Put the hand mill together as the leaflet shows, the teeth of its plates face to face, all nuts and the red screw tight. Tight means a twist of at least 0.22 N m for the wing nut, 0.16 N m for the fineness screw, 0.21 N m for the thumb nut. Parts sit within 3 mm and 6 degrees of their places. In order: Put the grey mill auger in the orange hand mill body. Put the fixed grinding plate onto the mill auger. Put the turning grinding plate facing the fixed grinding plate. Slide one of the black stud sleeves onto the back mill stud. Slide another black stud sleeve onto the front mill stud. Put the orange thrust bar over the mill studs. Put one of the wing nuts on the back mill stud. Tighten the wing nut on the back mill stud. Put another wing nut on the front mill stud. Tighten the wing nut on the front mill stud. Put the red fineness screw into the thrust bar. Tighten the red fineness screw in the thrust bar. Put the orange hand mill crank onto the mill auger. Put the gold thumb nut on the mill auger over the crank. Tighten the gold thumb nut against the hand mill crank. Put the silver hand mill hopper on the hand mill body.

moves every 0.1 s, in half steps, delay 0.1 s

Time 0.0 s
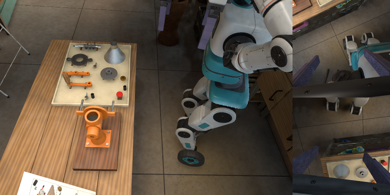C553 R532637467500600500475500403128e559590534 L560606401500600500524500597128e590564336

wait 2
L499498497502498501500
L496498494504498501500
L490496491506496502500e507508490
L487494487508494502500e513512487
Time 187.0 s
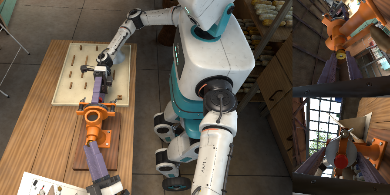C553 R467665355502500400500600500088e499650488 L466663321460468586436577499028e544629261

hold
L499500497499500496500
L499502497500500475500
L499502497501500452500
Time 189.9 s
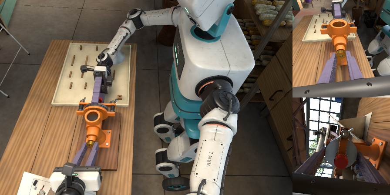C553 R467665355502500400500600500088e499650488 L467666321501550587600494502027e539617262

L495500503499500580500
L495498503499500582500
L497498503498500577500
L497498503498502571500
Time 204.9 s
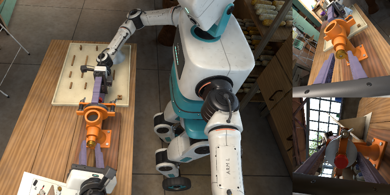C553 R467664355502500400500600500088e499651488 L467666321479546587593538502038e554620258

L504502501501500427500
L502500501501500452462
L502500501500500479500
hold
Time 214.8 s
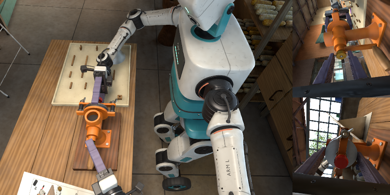C553 R467664355502500400500600500088e499651488 L466664322448502586504600500038e563623257

L500504500503500438500
L500504500503500440500
L503504499501500437500
L503502499502500435500
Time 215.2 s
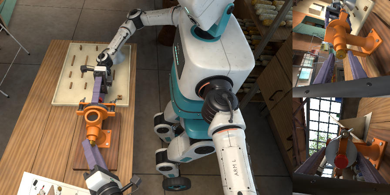C553 R467664355502500400500600500088e499651488 L466665322454524586548588501038e566621257

L502502501501500431500
L504504501502500423500
Re500502500 L504504501502500415500e429488506
Re496494499 L504502501503500406500
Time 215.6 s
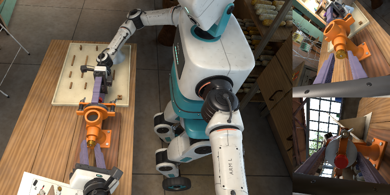C553 R467664355502500400500600500088e499651488 L467666322474543586587549502038e560621257

L503500499502500410500
L504502501502500423500
L504500501501500446462
L502500501500500473500
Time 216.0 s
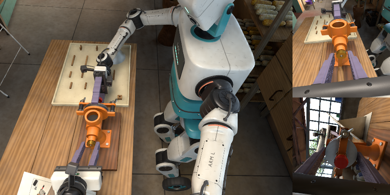C553 R467664355502500400500600500088e499650488 L467666322504549587599489502038e540617261

hold
L502500501
hold
hold
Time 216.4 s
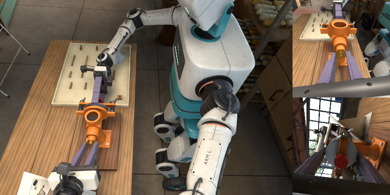C553 R467664355502500400500600500088e499650488 L468666322507549587598482502027e536617263

L500500500499500508500
L498500499499500529500
L497500501498500552500
L496500501498500571500
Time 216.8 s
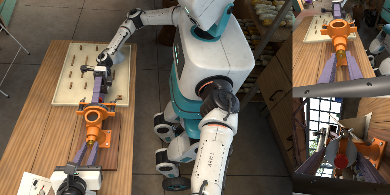C553 R467664355502500400500600500088e499650488 L467666322500550587600498502027e540617262

L496500501499500580500
L496498501499500580500
L496498499499500575500
L498498499499500569500
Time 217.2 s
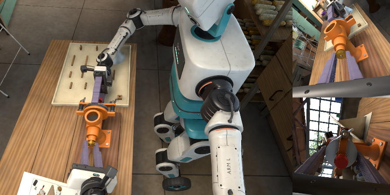C553 R467664355502500400500600500088e499650488 L467666322471542586584554502027e557620257

L498498499499500563500
L498498499498500558500
L498498499497500556500
L498498499497500554500
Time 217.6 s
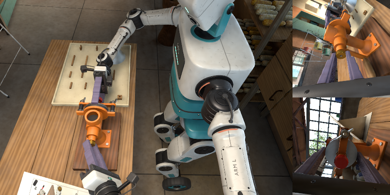C553 R467664355502500400500600500088e499650488 L466665322455525586550586502027e566621257

L500496500498502552500
L500496500497502554500
L500496500498500558500
L500496500497500562500
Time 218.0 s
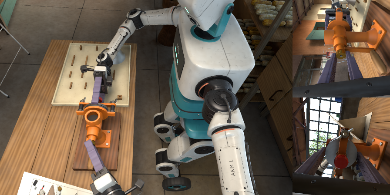C553 R467664355502500400500600500088e499650488 L466665322448505586511599501027e565622257

L500496500497502566500
L502496501498502573500e432518508
L502496501497500575500
L502498501496500564500
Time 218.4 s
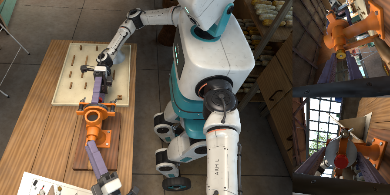C553 R467664355502500400500600500088e499650488 L466664322453479586460592500027e554625258

L502498501497500547500
L502500501498498525500
hold
L500500500498500499500
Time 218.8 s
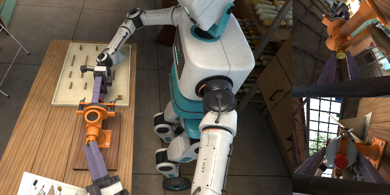C553 R467664355502500400500600500088e499650488 L466663321460467585435576499027e544631261

hold
hold
L500500500500500500515
L500500500500500500511
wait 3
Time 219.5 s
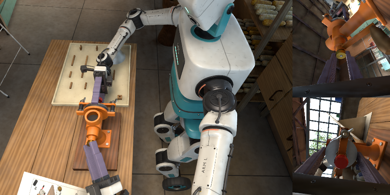C553 R467664355502500400500600500088e499650488 L466663321460468586436576499027e545631261

hold
L500500500499500489500
L500502500500500468500
L499504502501500446500
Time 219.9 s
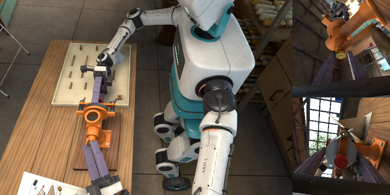C553 R467664355502500400500600500088e499650488 L466663321459469586438579499038e546630260

L497502501502500427500
L500502500502500421500
L500504500501500425500
L500504500501500431500
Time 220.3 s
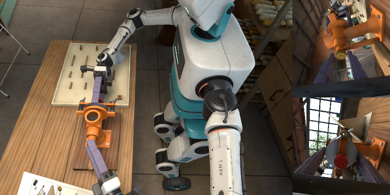C553 R467664355502500400500600500088e499650488 L466664322449491586483599500038e559624257

L500504500502500435500
L501504498501500437500
L501502498501500437500
L502502501501500437500
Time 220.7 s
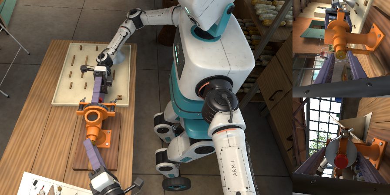C553 R467664355502500400500600500088e499650488 L466665322451516586533595501038e567621257

L502504501502500435500
L502504501501500431500
L504504501502500423500
Re500502500 L504504501502500415500e429488506
